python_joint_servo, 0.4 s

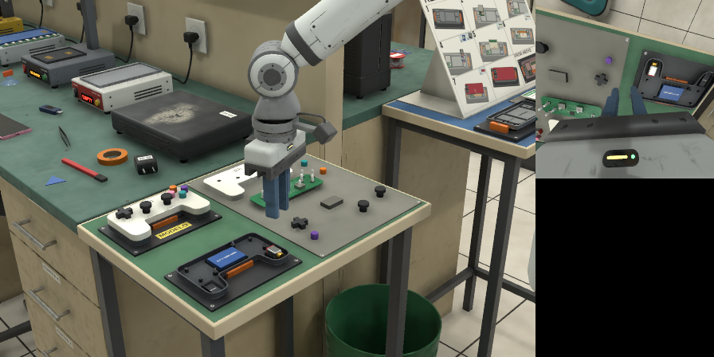R joints -55 41 88 0 51 25, 408 492 59, 0 0 -100, -49 87 0, 21. Torso joints 499. Camera -395 972 569, 78 -45 -44, -51 -86 -3
arm.servo_j([-0.954, 0.713, 1.532, 0.001, 0.897, 0.444])
arm.gripper.move(0.021)
torso.move(0.499)

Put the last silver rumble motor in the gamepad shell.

arm.servo_j([-0.764, 0.739, 1.484, 0.005, 0.922, -0.299])
